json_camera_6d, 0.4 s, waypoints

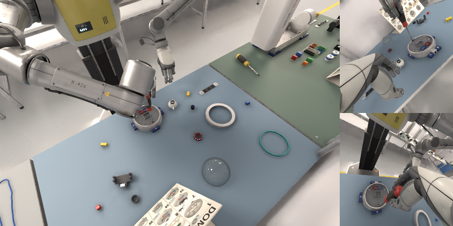R -91 -56 666, 3 60 80, 0 -80 60, 26, tips 15 28 134, 25 69 135, 7 70 135, -11 65 132. L -22 -188 893, 4 59 81, -40 -73 55, 42, tips 14 -22 134, 26 -80 135, 7 -80 135, -11 -44 71. Base. Camera 705, -4 -59 -81
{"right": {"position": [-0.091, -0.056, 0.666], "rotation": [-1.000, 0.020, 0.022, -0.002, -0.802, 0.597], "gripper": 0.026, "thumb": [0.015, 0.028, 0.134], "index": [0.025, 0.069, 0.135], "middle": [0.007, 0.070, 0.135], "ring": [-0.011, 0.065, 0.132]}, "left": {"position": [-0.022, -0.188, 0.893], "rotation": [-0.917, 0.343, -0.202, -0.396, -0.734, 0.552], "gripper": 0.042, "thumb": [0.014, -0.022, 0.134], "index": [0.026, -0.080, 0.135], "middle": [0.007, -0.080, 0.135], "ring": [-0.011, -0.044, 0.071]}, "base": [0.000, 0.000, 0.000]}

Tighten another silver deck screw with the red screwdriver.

{"right": {"position": [-0.091, -0.057, 0.668], "rotation": [-0.615, -0.624, 0.482, 0.787, -0.520, 0.332], "gripper": 0.011, "thumb": [0.009, 0.046, 0.129], "index": [0.023, 0.058, 0.133], "middle": [0.007, 0.065, 0.133], "ring": [-0.011, 0.065, 0.132]}, "left": {"position": [-0.022, -0.187, 0.892], "rotation": [-0.917, 0.344, -0.201, -0.396, -0.734, 0.551], "gripper": 0.042, "thumb": [0.014, -0.022, 0.134], "index": [0.026, -0.079, 0.135], "middle": [0.007, -0.079, 0.135], "ring": [-0.011, -0.044, 0.071]}, "base": [0.000, 0.000, 0.000]}
